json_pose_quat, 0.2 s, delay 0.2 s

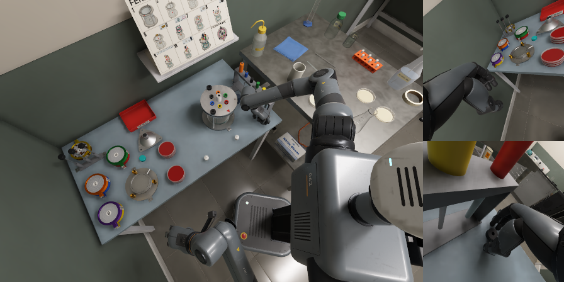R 194 -542 8, 1 0 -100, -94 33 -1, 44, tips 17 16 124, 26 77 125, 6 77 125, -13 40 66. L 475 131 245, 1 1 -100, -100 -3 -1, 37, tips 17 -20 124, 26 -73 125, 6 -73 125, -13 -40 66. Base. Camera 360 86 1043, 9 -39 -92, -99 -17 -2
{"right": {"position": [0.194, -0.542, 0.008], "rotation": [0.004, -0.579, 0.815, -0.004], "gripper": 0.044, "thumb": [0.017, 0.016, 0.124], "index": [0.026, 0.077, 0.125], "middle": [0.006, 0.077, 0.125], "ring": [-0.013, 0.040, 0.066]}, "left": {"position": [0.475, 0.131, 0.245], "rotation": [0.007, -0.718, 0.696, 0.003], "gripper": 0.037, "thumb": [0.017, -0.020, 0.124], "index": [0.026, -0.073, 0.125], "middle": [0.006, -0.073, 0.125], "ring": [-0.013, -0.040, 0.066]}, "base": [0.000, 0.000, 0.000]}

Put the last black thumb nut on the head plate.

{"right": {"rotation": [0.004, -0.578, 0.816, -0.004], "gripper": 0.034, "thumb": [0.017, 0.022, 0.124], "index": [0.025, 0.072, 0.125], "middle": [0.006, 0.072, 0.125]}, "left": {"position": [0.475, 0.132, 0.245], "index": [0.026, -0.074, 0.125], "ring": [-0.013, -0.040, 0.067]}}
